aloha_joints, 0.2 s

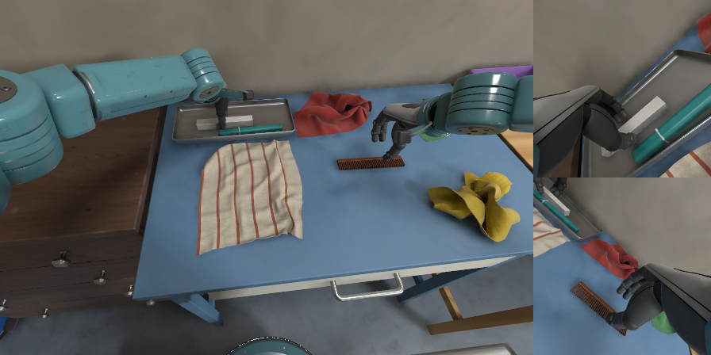R joints 125 64 -132 119 48 -48 75, 530 -301 853, 2 1 -100, 100 0 2, 40, tips 15 19 125, 21 74 125, 4 74 125. L joints 98 7 -107 54 60 -51 66, 708 57 812, 3 0 -100, -100 -2 -3, 32, tips 15 -23 124, 21 -70 126, 4 -70 125. Torso joints 217. Base. Head -6 54. Camera 179 -7 1260, 58 -6 -81, -10 -99 0
[1.703, 0.115, -1.873, 0.949, 1.052, -0.893, 1.158, 0.33, 0.015, -0.023, 0.124, 0.021, -0.070, 0.126, 0.004, -0.070, 0.125, 2.187, 1.112, -2.310, 2.085, 0.841, -0.846, 1.309, 0.42, 0.015, 0.019, 0.125, 0.021, 0.074, 0.125, 0.004, 0.074, 0.125, 0.217, 0.000, 0.000, 0.000, -0.100, 0.948]

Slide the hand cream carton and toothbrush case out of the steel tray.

[1.692, 0.109, -1.874, 0.937, 1.044, -0.886, 1.160, 0.34, 0.015, -0.023, 0.124, 0.021, -0.070, 0.126, 0.004, -0.070, 0.125, 2.187, 1.112, -2.310, 2.085, 0.841, -0.846, 1.309, 0.42, 0.015, 0.019, 0.124, 0.021, 0.074, 0.125, 0.004, 0.074, 0.125, 0.217, 0.000, 0.000, 0.000, -0.100, 0.948]
